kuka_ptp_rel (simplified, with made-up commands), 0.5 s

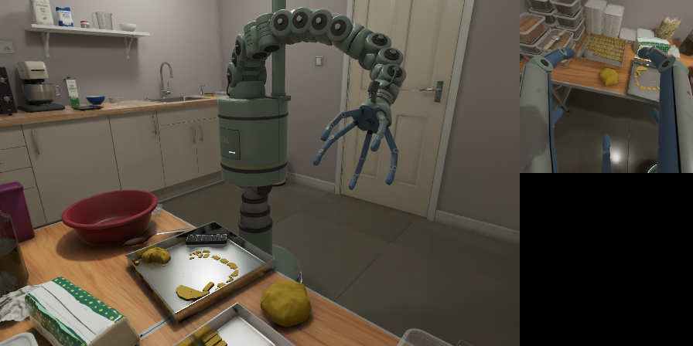R joints -67 24 -22 11 -42 25 -106, 259 603 968, 80 11 -59, -33 -74 -59, 171, tips 0 -91 192, 87 -28 192, 54 74 193, -54 74 193, -87 -28 192. Torso joints 184. Camera 883 944 1174, -66 -68 -32, -71 70 -2

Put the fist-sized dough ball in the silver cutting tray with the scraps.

PTP_REL {A1 3.29, A2 -1.24, A3 5.11, A4 1.39, A5 6.18, A6 -5.19, A7 5.12}
GRIP(170.2)
SET_thumb({thumb_x 0.0, thumb_y 2.4, thumb_z 0.8})
SET_index({index_x -3.6, index_y 1.6, index_z 0.8})
SET_middle({middle_x -1.4, middle_y -2.8, middle_z 0.8})
SET_ring({ring_x 1.4, ring_y -2.8, ring_z 0.8})
SET_little({little_x 3.6, little_y 1.6, little_z 0.8})
